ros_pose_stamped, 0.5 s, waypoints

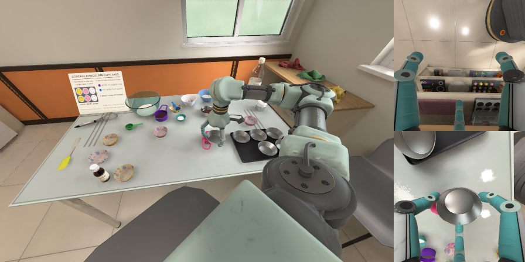R 354 -394 89, 1 1 -100, -13 99 1, 82, tips 0 -50 147, 42 24 147, -42 24 147. L 67 622 140, 0 0 -100, -1 -100 0, 142, tips 0 82 147, 71 -41 147, -71 -41 147. Base. Head -40 45. Camera 84 -52 547, 54 -46 -70, -64 -77 0
right_pose: {position: {x: 0.3536, y: -0.3938, z: 0.0887}, orientation: {x: -0.064, y: 0.998, z: 0.003, w: 0.004}}
right_gripper: {position: 0.0815}
right_thumb: {thumb_x: 0.0000, thumb_y: -0.0495, thumb_z: 0.1465}
right_index: {index_x: 0.0419, index_y: 0.0245, index_z: 0.1467}
right_middle: {middle_x: -0.0418, middle_y: 0.0240, middle_z: 0.1469}
left_pose: {position: {x: 0.0669, y: 0.6220, z: 0.1402}, orientation: {x: -1.000, y: 0.003, z: 0.000, w: 0.001}}
left_gripper: {position: 0.1421}
left_thumb: {thumb_x: 0.0000, thumb_y: 0.0820, thumb_z: 0.1466}
left_index: {index_x: 0.0711, index_y: -0.0410, index_z: 0.1465}
left_middle: {middle_x: -0.0711, middle_y: -0.0410, middle_z: 0.1465}
base: {forward: 0.0000, left: 0.0000, turn_left: 0.000}
head: {pan: -0.698, tilt: 0.781}

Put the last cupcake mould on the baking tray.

right_pose: {position: {x: 0.2490, y: -0.4781, z: 0.0901}, orientation: {x: -0.080, y: 0.997, z: 0.004, w: 0.003}}
right_gripper: {position: 0.0665}
right_thumb: {thumb_x: 0.0000, thumb_y: -0.0470, thumb_z: 0.1464}
right_index: {index_x: 0.0395, index_y: 0.0221, index_z: 0.1467}
right_middle: {middle_x: -0.0396, middle_y: 0.0230, middle_z: 0.1468}
left_pose: {position: {x: 0.0670, y: 0.6221, z: 0.1402}, orientation: {x: -1.000, y: 0.003, z: 0.000, w: 0.000}}
base: {forward: 0.0001, left: 0.0001, turn_left: 0.000}
head: {pan: -0.697, tilt: 0.780}
